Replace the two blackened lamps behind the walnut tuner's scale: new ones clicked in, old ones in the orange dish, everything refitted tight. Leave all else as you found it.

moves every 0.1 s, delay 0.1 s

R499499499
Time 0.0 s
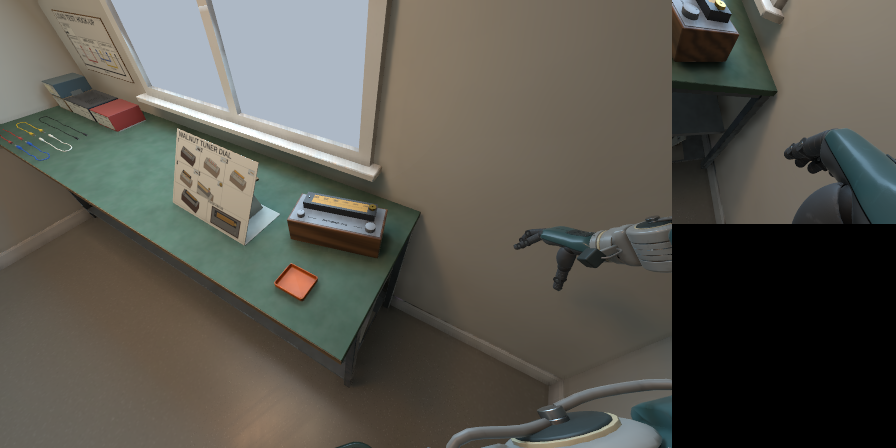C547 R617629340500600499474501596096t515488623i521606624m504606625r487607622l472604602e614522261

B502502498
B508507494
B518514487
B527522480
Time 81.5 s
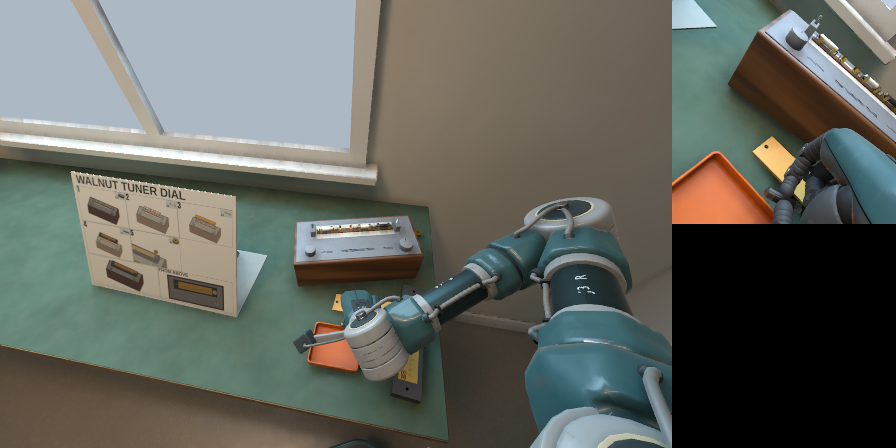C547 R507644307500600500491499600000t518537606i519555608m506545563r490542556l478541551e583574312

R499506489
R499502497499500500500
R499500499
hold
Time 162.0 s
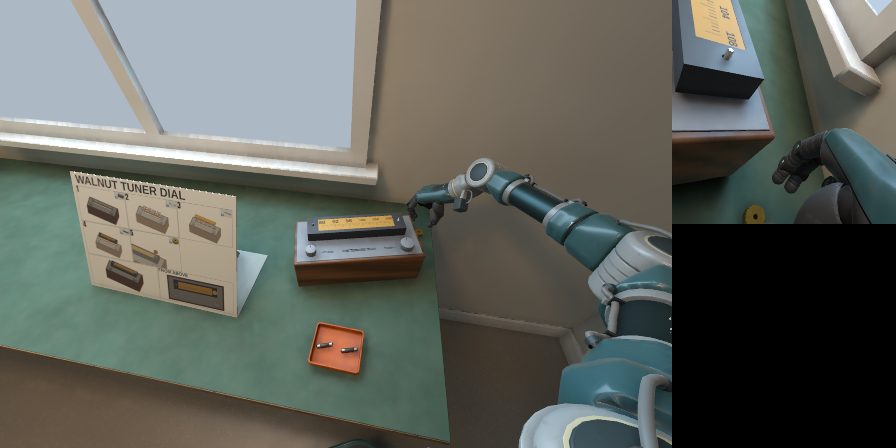C547 R562641386500600500419500559035t515522624i524572625m506572625r490540566l479539560e601574296

hold
hold
hold
R499509499
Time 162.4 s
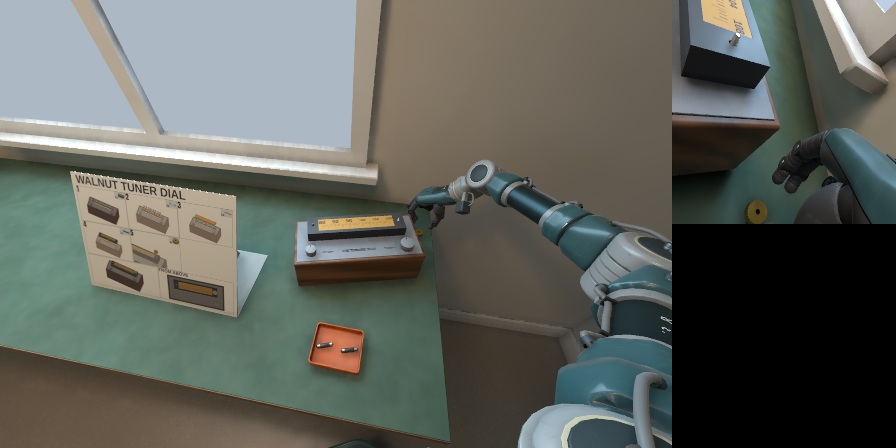C547 R563642386500600500418500557035t515522624i524572625m506572625r490540566l479539560e599575297

R499518499
R499523499500500499500
R500520499t500503500i500498500m500497500
R500515499t500509500i500492500m500492500
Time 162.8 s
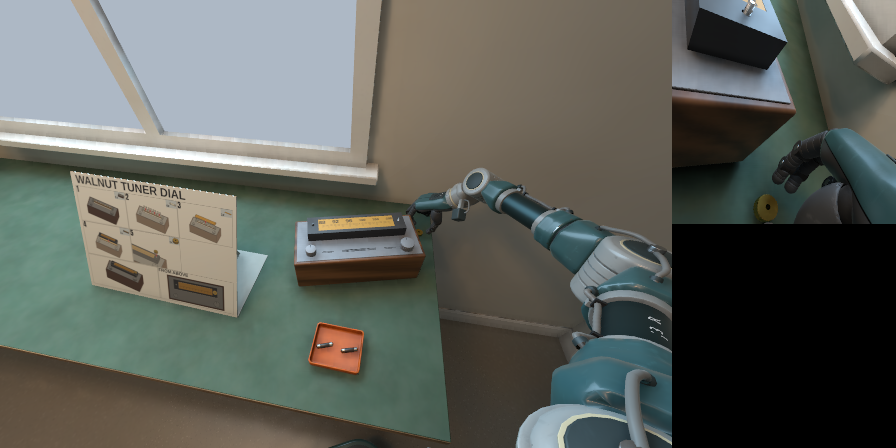C547 R563649386500600500418500557034t515522624i524571625m506572625r490540566l479539560e598578297

R499510499t500506500i500494500m500495500
R499505498t500508499i499497500m500497499r500500499l500500499
R499501498t500501500i500499500m500498500r499500500l500500499
Rt500499500i500496500m500495500
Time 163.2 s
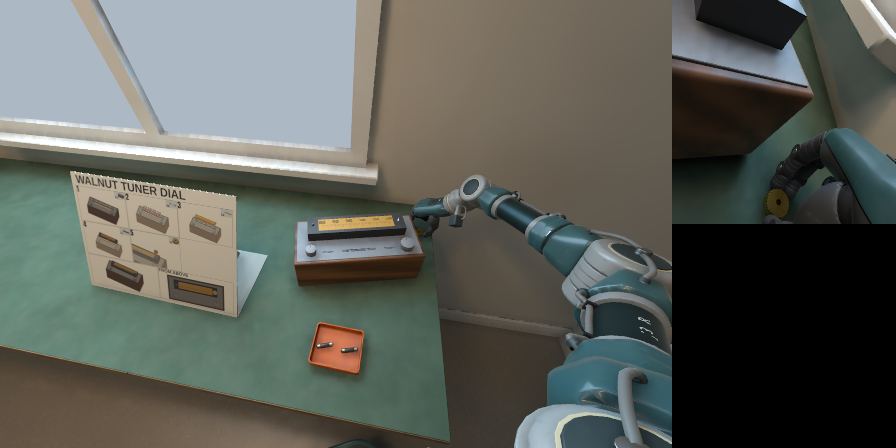C547 R563653386500600500418500557021t515529624i523566625m506565625r490540566l479539559e596580298

Ri501500500r500500501
Rt501506498i500498499m500498499
R500497499t502519495i499494498m500496498r500500498l500500498
R500491498t502526491i498489497m499492496r500500497l501500497
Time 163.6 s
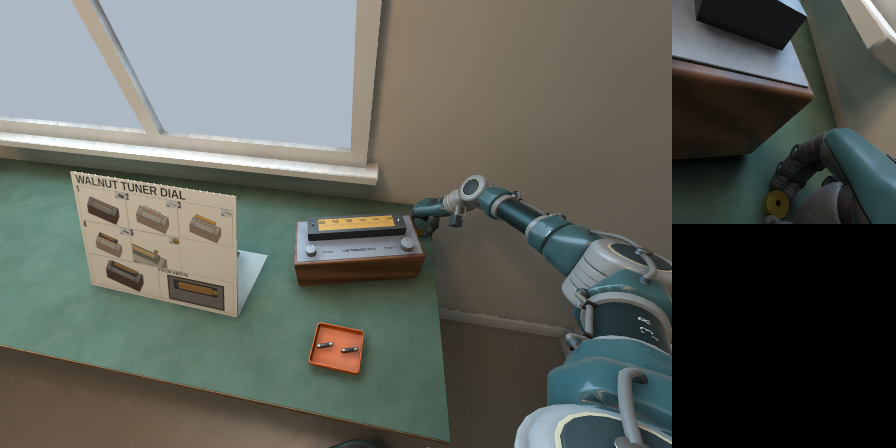C547 R563653386500600500418501557019t515529624i524564625m506563625r490540566l479539559e596580298

R499481498501496500500t501518494i498491497m499493496r500500497
R498471498501490500500t501517494i498489497m499490496r500500497l501501497
R496464498500485500500t501517494m500490496r500500497
R496460497500483500500t501518494r500500497l500500498e496486510
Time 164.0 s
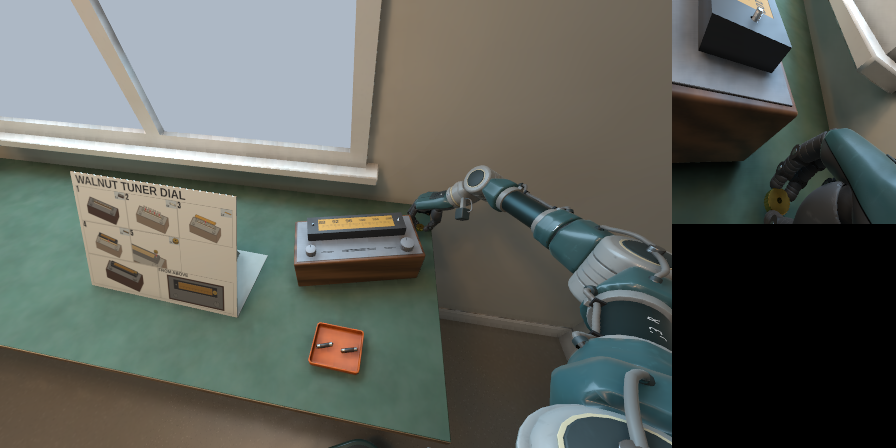C547 R563645386500600501413500550016t516532624i523565625m505563625r490540562l479540555e597578298

R496458497500481500500t501519493i499489496r500500497l500500498
R497458496500481500500t501520493i499488496l500500498
R496459496499480500500t501522492i498487496m500489496r500501497l500501498
R497459497499480500500t502525491i497486496m500488495
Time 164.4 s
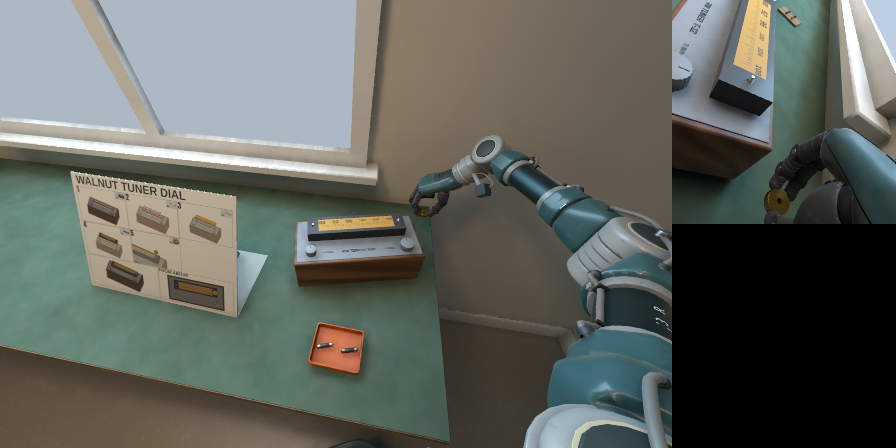C547 R562629385500600501404500526016t515532624i524564625m506563625r490540559l479540553e596573301

R496459497500481500500t503525490l500501499
R495460496500481500500r500501499l500501499
R491467492500481499500i498486495
R483477487499480499500
